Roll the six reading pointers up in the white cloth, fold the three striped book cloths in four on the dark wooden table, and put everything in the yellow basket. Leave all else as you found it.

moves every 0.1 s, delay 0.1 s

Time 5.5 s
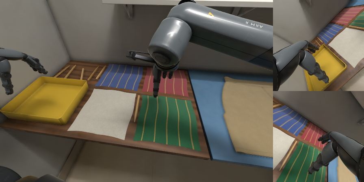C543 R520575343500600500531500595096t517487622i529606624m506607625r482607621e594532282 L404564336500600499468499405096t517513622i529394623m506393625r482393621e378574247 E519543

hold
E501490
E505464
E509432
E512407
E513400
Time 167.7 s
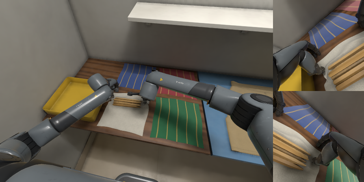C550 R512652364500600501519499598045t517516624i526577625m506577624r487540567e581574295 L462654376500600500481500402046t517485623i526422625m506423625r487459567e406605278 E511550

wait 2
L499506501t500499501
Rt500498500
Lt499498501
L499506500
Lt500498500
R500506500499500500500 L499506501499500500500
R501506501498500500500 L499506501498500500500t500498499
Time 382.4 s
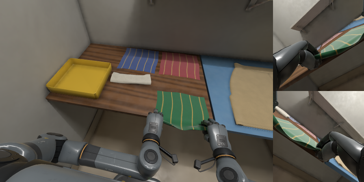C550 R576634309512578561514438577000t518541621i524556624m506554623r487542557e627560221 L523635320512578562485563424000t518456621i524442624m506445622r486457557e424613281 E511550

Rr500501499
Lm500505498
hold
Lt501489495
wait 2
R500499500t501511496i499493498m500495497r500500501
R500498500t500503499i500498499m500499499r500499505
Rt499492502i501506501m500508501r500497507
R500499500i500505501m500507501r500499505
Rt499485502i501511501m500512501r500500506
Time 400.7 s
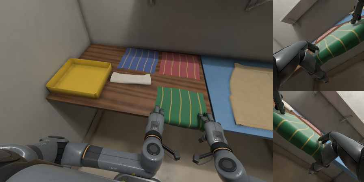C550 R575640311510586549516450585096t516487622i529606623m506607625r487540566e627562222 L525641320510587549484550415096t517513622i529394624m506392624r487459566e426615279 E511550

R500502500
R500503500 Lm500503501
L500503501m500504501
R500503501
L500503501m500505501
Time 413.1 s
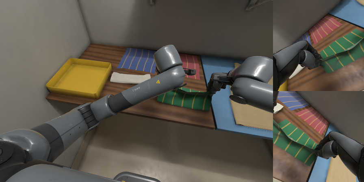C550 R584610342498599489518511598000t516541624i524552625m506550625r486543556e627546245 L532611355497599488482488402000t516462624i524449625m506452624r486457556e453600305 E511550

R505512518491501502500 L505512519491500501500e509486510
R504514518491500502500 L505513518491501501500e509487509
R504516517491500501500 L505515517491501501500e508484511
R504516517492500501500 L505516517492500501500e508484510
R504516515493500501500 L504516517493500501500e509485508
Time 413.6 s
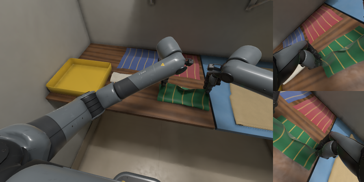C550 R586617351494595470517530594000t516542624i524552625m506550625r486543556e622552259 L535618364494595470482469407000t516462624i524449625m506452624r486457556e458591311 E511550

R503514513495500501500 L504515514495500501500e507485508
R503513512496500501500 L504514512497500501500e505485508
R502512511497500500500 L502512510497500501500e504486507
R502510509498500500500 L501510509497500500500e504489504
R501508506498500500500 L501508507e505493503
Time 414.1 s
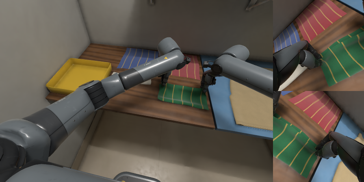C550 R587625358492592460517540590000t516542624i524552625m506550625r486543556e617557269 L536626371492591460483459410000t516462624i524449625m506452624r486457556e462582316 E511550

R501506504 L502506504499500500500
R500503502 L501503502
R501501501500500500500
R500500500 L500500500
hold
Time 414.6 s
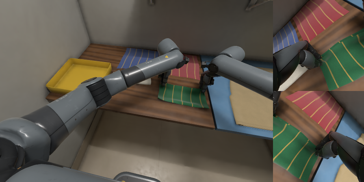C550 R588628360492591458517542589000t516542624i524552625m506550625r486543556e615559272 L536629374492590458483457411000t516462624i524449625m506452624r486457556e464580316 E511550

hold
hold
R500503501 L500503501
R500505501 L500505502
R500505501 L500505502
R500504501 L500503501
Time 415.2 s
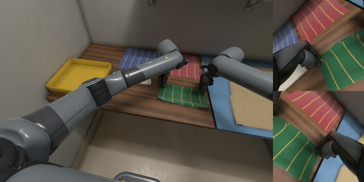C550 R588629360492591458517542589000t516542624i524552625m506550625r486543556e615559272 L536630374492590458483457411000t516462624i524449625m506452624r486457556e465580316 E511550

Rt503514495i499491497m500494496r500499502 L500502501t502484494i499507497m500503497r500501502
R500500500t502501498i500502499m500504498r500498506 Lt501496498i500496500m500494499r500501505
Rt501491499i501511500m500510499r500499507 L500499500t501505499i501489500m500488500r500502509
Rt501490500i501510499m500511500r500500507 Lt500508500i501490499m500488501r500501508
Rt501489500i501508499m500509500r500499505 Li501492499m500490501
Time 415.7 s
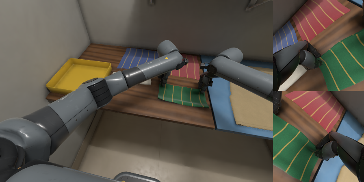C550 R588630361492591458517542589002t517538623i524558625m506557624r487541562e614560272 L537631375492591458483458411002t517462623i524443625m506444624r487459563e465580316 E511550

Rt500495500i500502499m500503500r500499504 Li500497500m500496501r500500503
Rt500499500r500499502 Lt500501500
R500499500t500498500i500502500m500502500 Lt500503500i500498500m500498500
R500499501 L500499501
R500498501t500497500i500503500m500504500 L500498501
R500496501t500496500i500503500m500504500 L501496501t500504500i500496500m500497500
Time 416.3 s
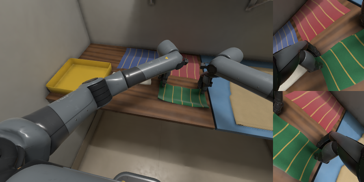C550 R588630361492591459517542589017t517530623i525564624m506564624r487540567e614560273 L536631375492591458483458411017t516470624i525437624m506436625r487459567e465580316 E511550

R500495501i500503500 L501495501t500502500i500497500
R500493502t500495500i500505500m500504500 L500493501t500505500i500495500m500495500
R501492502t500497500i500503500 L500492501t500502500i500498500m500498500
R500490501t500495500i500505500m500505500 L500491502t501506500i501495500m500494500
R500490501 L500490501
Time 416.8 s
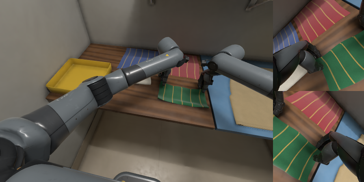C550 R588627362492591459517542589028t517525623i526569624m506569624r487540567e614559273 L537628376492591458483458411027t516475624i525431624m506432625r487459567e465579316 E511550

R500493501 L500493500
hold
hold
hold
R501491497503500501500t500497500i500503500m500503500 L501493499501504499500t500503500i500497500m500497500
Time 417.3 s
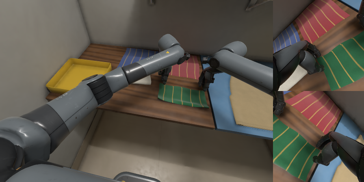C550 R588624362492591459517542589035t517521623i526572624m506573624r487540567e614558273 L537625376492591458483458411035t517479624i526428624m506427625r487459567e466577317 E511550

R503482494506501501500 L503485497503508499500m500498500
R504478492507501501500t500494500i500505500m500505500 L504482495504510499500t500505500i501494500m500495500
R503480490507501501500t500497500i500502500m500502500 L504484494503511499500t500502500i500498500m500498500
R504483489508501501500t500494500i501505500m500505500 L504488495503512499500t500506500i501495500m500494500
R504487488509501501500t500498500i500502500m500502500 L505491494504513498500t500502500i500498500m500498500
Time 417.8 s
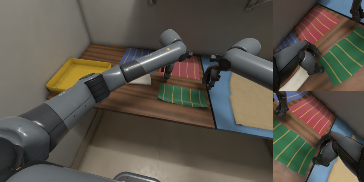C550 R590615359490595469517532593044t517516623i526577624m506577624r487540567e619554266 L539618374487593464468462413044t517483624i526423624m506423625r487459567e463577318 E511550

R504491486511501501500t500494500i501507500m500506500 L506495493504514497500t500507500i501494500m500494500
R504493483512500501500t500498500i500502500m500502500 L507498493504515497500t500502500i500498500m500499500
R505495481512500502500t500493500i501507500m500507500 L507500493503516497500t500507500i501493500m500494500
R505496479511500502500t500498500i500501500m500502500 L508500492503516496500t500502500i500498500m500498500
R504497478511500502500t500493500i501506500m500507500 L508500492504515496500t500507500i501494500m500493500
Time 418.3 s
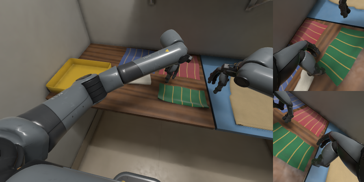C550 R592611351488599490518512598057t517510623i527584624m506584624r487540567e626549248 L542617371483595475443470424057t517490624i527416625m506417625r487459567e460578318 E511550

R503496477512500501500t500498500i500501500m500501500 L507500492504515496500t500502500i500499500m500498500
R503497476512500501500t500493500i501507500m500506500 L508501492503515496500t500507500i501494500m500493500
R502498476511500502500t500499500i500502500m500501500 L508501492503515496500t500502500i500498500m500498500e495501501
R501499476511500502500t500494500i501507500m500507500 L508501493504515496500t500507500i501493500m500493500
R500500478511500502500t500495500 L508501493504515496500t500502500i500497500m500498500
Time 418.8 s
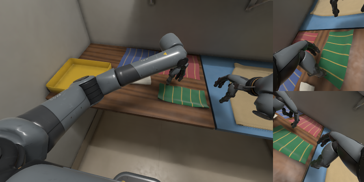C550 R594609339485598512518490598068t517504623i527590624m506589624r487540567e627539229 L547617368484598486421479442069t517496624i527411625m506410625r487459567e458580318 E511550

R498500480510500501500 L507501493503514496500t500507500i501493500m500493500
R497500482509499501500i500501500 L506501494503512497500t500506500i501495500m500495500
R496501483509499502500 L506501495502511497500t500505500
R497503483508499502500 L506502495501511497500t500505500i500495500m500495500
R498504483507499501500 L505502495501511497500t500502500i500498500m500499500
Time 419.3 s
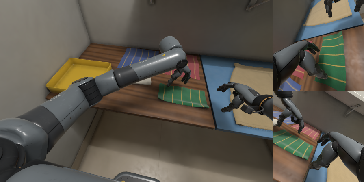C550 R593609329483594530518473595078t517499623i528594625m506594624r487540567e623527219 L551618364488599495408487462085t517504624i528403625m506403625r487459567e456581317 E511550

R499504484507499501500 L505503495501511497500t500505499i500495500m500494500
R498504483507499501500 L505504495500511497500
R498503484507499501500e498500490 L505504496500511497500
R498501491505499501500e500505490 L504502497
Re501506494 L502501498500502499500
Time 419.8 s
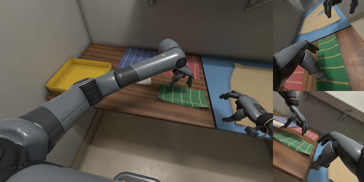C550 R591611320482589541517461591078t517499623i528594625m506594624r487540567e621523214 L554620362492600498402492481096t516510623i529397624m506396625r487459567e457582317 E511550

R499501500
Re501505497 L499500501
hold
Re501505496
hold
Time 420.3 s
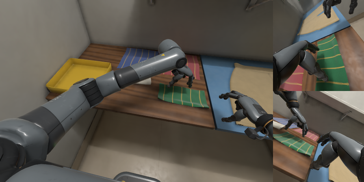C550 R591611320481589542516461591078t517499623i528594625m506594624r487540567e621526212 L554620362493600498402492482096t516510623i529397624m506396625r487459567e457582317 E511550

Re500505496
hold
R500499500500500501500e500506494
Re500508494
hold
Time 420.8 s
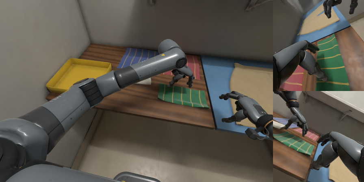C550 R591611320481589542516461591078t517499623i528594625m506594624r487540567e622528210 L554620362493600498402492482096t516510623i529397624m506396625r487459567e457582317 E511550

R500501500e500507496
R499501499501500500500e499510492 L500501499500501500500t500502499i500498499m500498499
R497502491505500500500e496512484 L503503497500507498500
R494505482507500500500e494509481 L506506495501512497500
R495503486505500500500 L508508493501514496500t501502499i500496498m500498500
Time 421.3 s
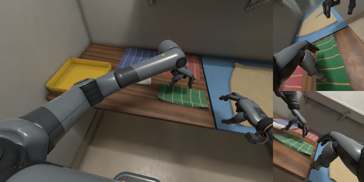C550 R590611317481587546516457589078t517499623i528594625m506594624r487540567e621533205 L555621361494600498401494489096t516511622i529398625m506395624r487459567e457582316 E511550

L507509494500514496500t501501500
L504506497500509497500
L501502500
hold
hold
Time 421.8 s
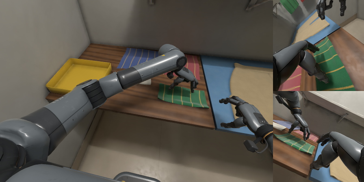C550 R589612315481586548516454587078t517499623i528594625m506594624r487540567e620534202 L557624359498600499400498505096t517513622i529398625m506393624r487459567e460582316 E511550

hold
hold
hold
hold
hold
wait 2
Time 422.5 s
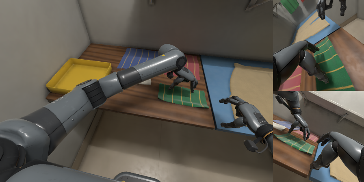C550 R589612315481586548516454587078t517499623i528594625m506594624r487540567e620534202 L557624359498600499400498505096t517513622i529398625m506393624r487459567e460582316 E511550

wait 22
L501503499500502500500
L502506498500504499500
L503508497500506499500
L503509497500507499500
L504510496500507498500
L504510496500507498500
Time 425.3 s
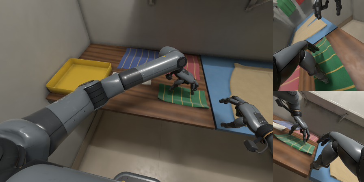C550 R589612315481586548516454587078t517499623i528594625m506594624r487540567e620534202 L559627358499600499401500513096t517513622i529398625m506393624r487459567e462583315 E511550

L503509497500506498500
L502507498501505499500
hold
L500501500500501500500
hold
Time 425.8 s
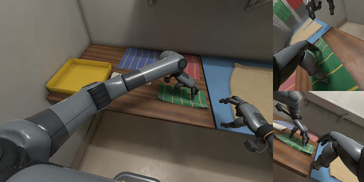C550 R589612315481586548516454587078t517499623i528594625m506594624r487540567e620534202 L560632357502600500403502523096t517513622i529398625m506393624r487459567e464583314 E511550

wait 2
L500500500
L500502500
L500503500
L500503500
L500503500
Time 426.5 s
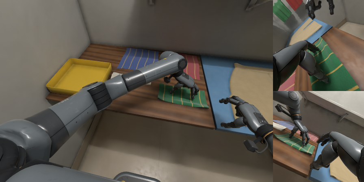C550 R589612315481586548516454587078t517499623i528594625m506594624r487540567e620534202 L560632357502600499403502523096t517513622i529398625m506393624r487459567e465583314 E511550

L500503500
L500503500
L500504500
L500504499
hold
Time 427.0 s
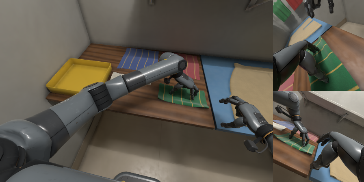C550 R590612315481586548516454587078t517499623i528594625m506594624r487540567e620534202 L560634357502600499403502523096t517513622i529398625m506393624r487459567e465584314 E511550

L499504500
hold
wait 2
L499504500500500500500
hold
L499504500499499500500
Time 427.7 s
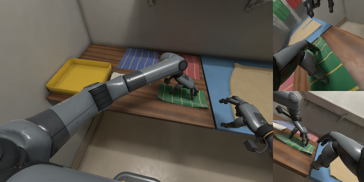C550 R589612315481586548516454587078t517499623i528594625m506594624r487540567e620534203 L560634357501600500403500523096t517513622i529398625m506393624r487459567e465583314 E511550

L499504500499498500500t501499500
L498505499500496500500
L498505498500494500500i501495498
L497505498499493500500t501498501i501494498
L497505499499491500500i501494498m500501501
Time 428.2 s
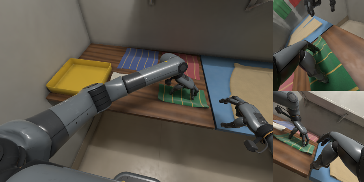C550 R590612315481585548516454587078t517499623i528594625m506594624r487540567e620534203 L560634357500600501402500518096t516513621i529398625m506392624r487459567e464585314 E511550

L496505498499490500500
L495505497499489500500t502498500i500499500m500502501
L495505497499487500500t503498500
L495505497499485500500
L495505496500485500500i500501500
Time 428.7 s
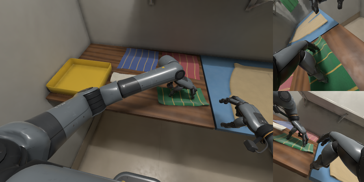C550 R590612315481585548516454587078t517499623i528594625m506594624r487540567e620534203 L559634355500600500400500497096t516512621i529393623m506392624r487459567e457590312 E511550

L495506496500485500500t503497501m500503501
L495506496499485500500
L495506496499485500500t503497501m500503501
L495506497499485500500t503496501
L495506496499485500500t502498500
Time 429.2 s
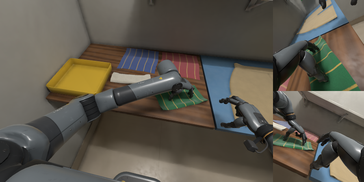C550 R590612316481585548516454587078t517499623i528594625m506594624r487540567e620534203 L557634354500600501404501473096t517511622i529394623m506392625r487459567e453594309 E511550

L495506496499485500500m500503500
L496506496499485500500
L496506496500485500500t502500500m500504500
L495505496500485501500
L495506496499485501500
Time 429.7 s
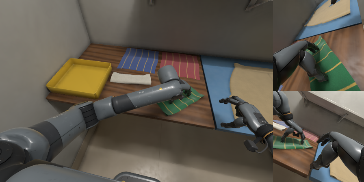C550 R590612315481586548516454587078t517499623i528594625m506594624r487540567e620534202 L555634352501600501414501448096t518509622i529394623m506393624r487459567e452600305 E511550

L496506496499485500500
L495506496499485500500m500503501
L495506496499485501500
L495506496499485501500
L495506497499485501500
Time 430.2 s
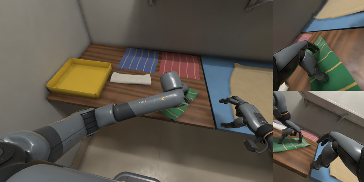C550 R590612315481586548516454587078t517499623i528594625m506594624r487540567e620534203 L553634350500600501431501427096t518509622i529394623m506393624r487459567e453604301 E511550

L495506497499485501500t500499500
L495506496499484501500m500503502
L495506496499484501500
L496506496499485501500m500504502
L496506497499486501500
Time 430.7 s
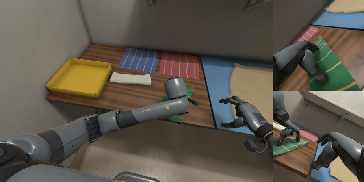C550 R590612316481585548516454587078t517499623i528594625m506594624r487540567e620534203 L552634348501600502453502412096t518508622i529394623m506391624r487459567e456607296 E511550

R500501501 L496506497498487501500m500506501
L496506497498489501500
L496506498498490501500
L496506498498491501500m500506501
L496506498498493501500
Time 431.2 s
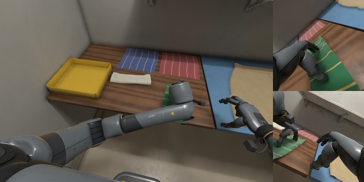C550 R590612316481586548516454587078t517499623i528594625m506594624r487540567e620534203 L550634346500600502473502404096t518508622i529394623m506392624r487459567e460608293 E511550

L497506498498495501500
L498506499498496501500t500500501
hold
hold
Lm500505502
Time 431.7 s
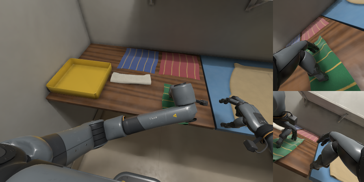C550 R590612316481585548516454587078t517499623i528594625m506594624r487540567e620534203 L550634346500600503481503402096t518508622i529394623m506393624r487459567e461609292 E511550

hold
Lt500500499
hold
hold
Lt500499500
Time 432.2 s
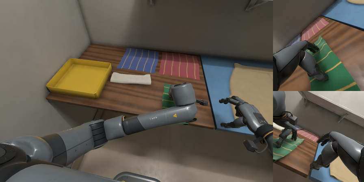C550 R590612316481585548516454587078t517499623i528594625m506594624r487540567e620534203 L550634346500600503481503402096t518508622i529394623m506393625r487459567e461609292 E511550

Lt499499501
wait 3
Lt499500500m500505501
Lt500501499
hold
hold
